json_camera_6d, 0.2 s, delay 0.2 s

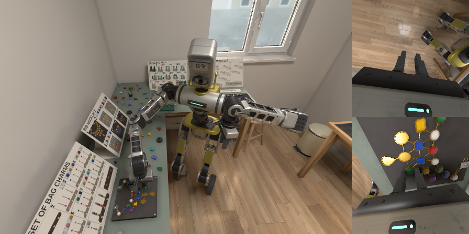R -173 376 876, 1 78 63, -100 6 -6, 24. L 217 122 737, 0 78 63, -6 -63 77, 24. Base. Camera 877, -1 -78 -63
{"right": {"position": [-0.173, 0.376, 0.876], "rotation": [0.080, 0.623, -0.778, -0.997, 0.057, -0.056], "gripper": 0.024}, "left": {"position": [0.217, 0.122, 0.737], "rotation": [-0.998, 0.041, -0.043, -0.059, -0.631, 0.774], "gripper": 0.024}, "base": [0.000, 0.000, 0.000]}

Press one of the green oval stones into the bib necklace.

{"right": {"position": [-0.173, 0.390, 0.886], "rotation": [0.079, 0.622, -0.779, -0.997, 0.057, -0.056], "gripper": 0.007}, "left": {"position": [0.217, 0.122, 0.737], "rotation": [-0.998, 0.041, -0.043, -0.059, -0.631, 0.774], "gripper": 0.024}, "base": [0.000, 0.000, 0.000]}
